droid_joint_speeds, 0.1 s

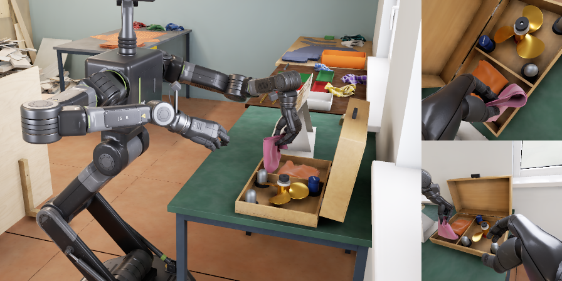R joints 142 87 -141 135 79 -29 68, 392 -197 1041, 6 71 -70, 100 -1 8, 30, tips 15 25 124, 23 70 126, 6 69 125, -10 40 66, -22 39 60. L joints 74 20 -56 72 62 -104 22, 532 131 941, -50 18 -85, -80 29 53, 0, tips 15 -37 126, 25 -53 126, 7 -52 126, -10 -43 56, -22 -42 51. Torso joints 283. Base. Camera 785 -1477 1556, -28 89 -36, 95 31 2

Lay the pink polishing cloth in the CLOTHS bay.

[0.00, 0.01, 0.00, 0.00, 0.01, 0.00, -0.02, 0.69, 0.000, 0.000, 0.000, 0.000, 0.000, 0.000, 0.000, 0.000, 0.000, 0.000, 0.000, 0.000, 0.000, 0.000, 0.000, 0.06, -0.11, -0.03, -0.29, -0.04, 0.09, -0.15, 1.00, 0.000, 0.000, 0.000, 0.000, 0.000, 0.000, 0.000, 0.000, 0.000, 0.000, 0.000, 0.000, 0.000, 0.000, 0.000, 0.000, 0.000, 0.000, 0.00]
